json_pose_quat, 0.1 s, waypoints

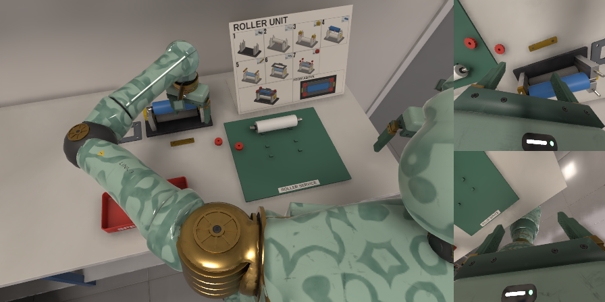R 350 -177 1067, 0 0 -100, -9 -100 0, 110. L 498 368 970, 0 0 -100, 26 96 -1, 93. Base. Camera -5 225 1584, 52 3 -85, 7 -100 0
{"right": {"position": [0.350, -0.177, 1.067], "rotation": [0.002, -0.999, 0.043, 0.002], "gripper": 0.110}, "left": {"position": [0.498, 0.368, 0.970], "rotation": [0.002, -0.133, -0.991, 0.002], "gripper": 0.093}, "base": [0.000, 0.000, 0.000]}

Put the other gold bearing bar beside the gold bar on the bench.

{"right": {"position": [0.351, -0.176, 1.068], "rotation": [0.001, -0.999, 0.036, 0.002]}, "left": {"position": [0.561, 0.352, 1.022], "rotation": [0.005, -0.498, -0.867, 0.003]}}
